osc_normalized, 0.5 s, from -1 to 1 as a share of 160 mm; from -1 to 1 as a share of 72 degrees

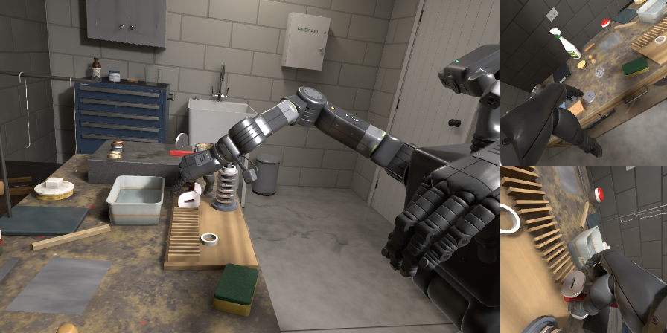R 651 -236 64, 14 -48 -87, 96 28 0, 51, tips 15 2 125, 15 92 126, 7 44 74, -10 40 66, -21 39 60. L 380 282 238, 0 0 -100, -100 0 0, 96, tips 15 12 123, 21 -106 124, 4 -106 125, -13 -107 122, -28 -104 102. Base. Camera 657 542 411, -19 -93 -32, -98 16 12

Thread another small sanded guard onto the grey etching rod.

[0.008, -0.003, -0.106, 0.006, -0.001, -0.007, 0.51, 0.001, 0.024, 0.000, -0.003, -0.059, 0.000, 0.000, 0.000, 0.000, 0.000, 0.000, 0.000, 0.000, 0.000, 0.000, 0.000, 0.000, 0.000, 0.000, 0.000, 0.000, -1.00, 0.000, 0.000, 0.000, 0.000, 0.000, 0.000, 0.000, 0.000, 0.000, 0.000, 0.000, 0.000, 0.000, 0.000, 0.000, 0.000, 0.000, 0.000]
